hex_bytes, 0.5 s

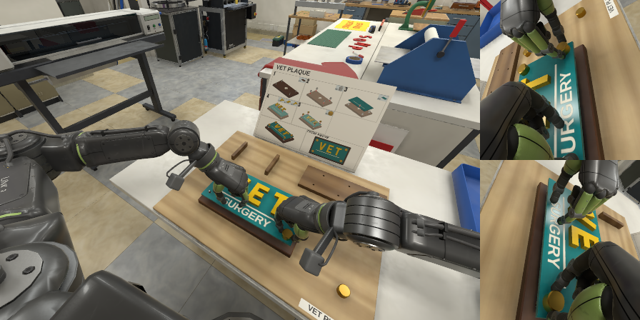R 115 458 216, 0 100 1, -60 -1 80, 9, tips 10 29 125, 19 62 126, 6 44 69, -10 42 62, -21 41 56. L -21 459 304, 1 100 1, -98 1 22, 19, tips 15 -23 124, 15 -71 125, 6 -43 74, -10 -40 66, -21 -39 59. Base. Camera 530, 0 70 72, 100 0 0

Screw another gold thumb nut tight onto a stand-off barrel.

7FE7FF804800800800D3D7CE74081E7FB8BE826800800800800800800800800800800800800800800800AFF7F67F480080080E800800800800800800800800800800800800800
